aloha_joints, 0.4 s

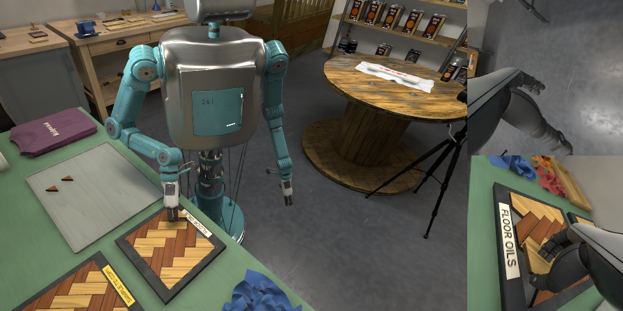R joints -11 29 -29 123 -13 -74 56, 329 -219 850, 0 0 -100, 97 -25 0, 32, tips 15 23 124, 24 69 125, 6 69 126. L joints -15 14 0 55 1 -20 -1, 152 391 575, -34 24 -91, -94 -1 34, 96, tips 15 12 123, 21 -106 124, 4 -106 125. Torso joints 414. Base. Camera 945 -236 1680, -70 27 -66, 30 95 7
[-0.264, 0.245, 0.000, 0.960, 0.010, -0.347, -0.009, 1.00, 0.015, 0.012, 0.123, 0.021, -0.106, 0.124, 0.004, -0.106, 0.125, -0.185, 0.504, -0.506, 2.146, -0.225, -1.284, 0.981, 0.33, 0.015, 0.023, 0.124, 0.024, 0.069, 0.125, 0.006, 0.069, 0.126, 0.414, 0.000, 0.000, 0.000]

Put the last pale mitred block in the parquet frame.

[-0.265, 0.246, 0.000, 0.964, 0.010, -0.349, -0.009, 1.00, 0.015, 0.012, 0.123, 0.021, -0.106, 0.124, 0.004, -0.106, 0.125, -0.184, 0.519, -0.529, 2.105, -0.235, -1.222, 1.003, 0.17, 0.015, 0.029, 0.123, 0.023, 0.066, 0.125, 0.006, 0.066, 0.125, 0.414, 0.000, 0.000, 0.000]
